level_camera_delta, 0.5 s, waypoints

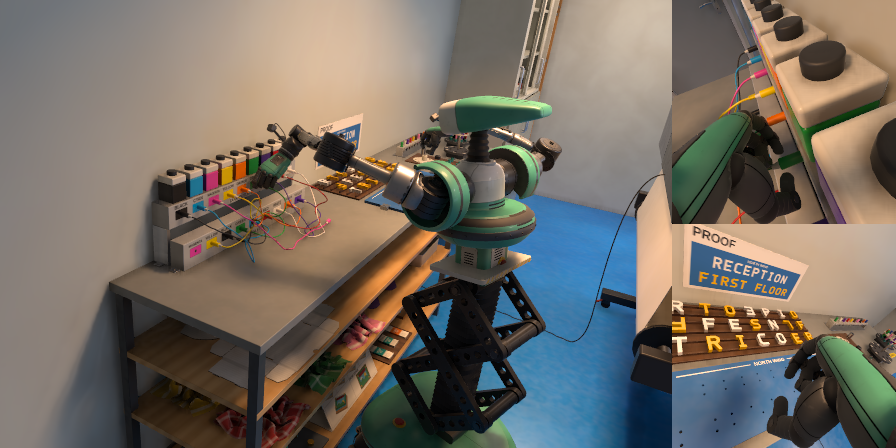R 406 534 2082, -24 97 9, -32 -17 93, 13, tips 17 27 106, 17 66 108, 7 44 74, -10 40 66, -21 39 60. L -202 614 1715, -32 93 16, 45 0 89, 14, tips 17 -27 106, 17 -67 108, 6 -44 71, -10 -41 64, -22 -40 57. Base. Camera 756, 4 39 92, 100 -9 0

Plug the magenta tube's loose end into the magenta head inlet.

R500499500500500500501t500500500i500500500m500500500r500500500l500500500 L661474497501563501499t500500500i500500500m500501503r500500502l501501503 B500500500
